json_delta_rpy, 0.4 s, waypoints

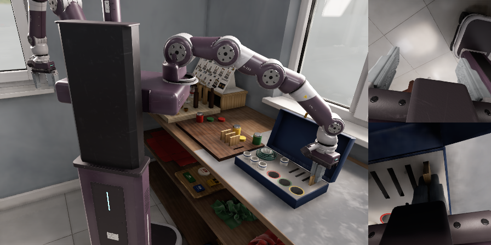R 48 -725 65, -1 0 -100, -73 -69 1, 7. L 203 516 258, 0 0 -100, 0 -100 0, 94. Base. Camera -825 -400 645, 89 19 -42, 22 -97 3

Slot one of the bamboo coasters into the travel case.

{"right": {"position": {"x": -0.3, "y": 0.0, "z": -4.5}, "rotation": {"roll": 0.2, "pitch": 0.0, "yaw": 0.0}, "grip": 0.23}, "left": {"position": {"x": -0.1, "y": 0.0, "z": 0.0}}}
